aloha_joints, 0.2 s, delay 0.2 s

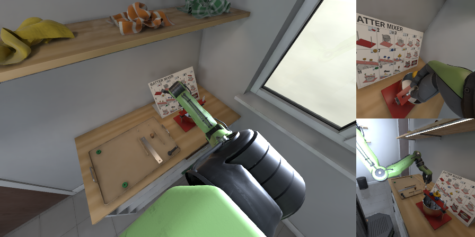R joints 18 32 99 -100 61, 507 -430 231, -1 2 -100, 40 -91 -2, 6, tips 14 36 124, 24 55 126, 6 57 125, -10 43 56. Torso joints 853. Base. Head -41 53. Camera 106 -49 800, 46 -40 -80, -65 -76 0
[0.309, 0.564, 1.724, -1.745, 1.057, 0.06, 0.014, 0.036, 0.124, 0.024, 0.055, 0.126, 0.006, 0.057, 0.125, -0.010, 0.043, 0.056, 0.853, 0.000, 0.000, 0.000, -0.713, 0.919]

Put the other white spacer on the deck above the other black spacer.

[0.284, 0.564, 1.722, -1.703, 1.051, 0.00, 0.017, 0.051, 0.118, 0.022, 0.046, 0.122, 0.005, 0.050, 0.121, -0.010, 0.043, 0.056, 0.853, 0.000, 0.000, 0.000, -0.711, 0.919]
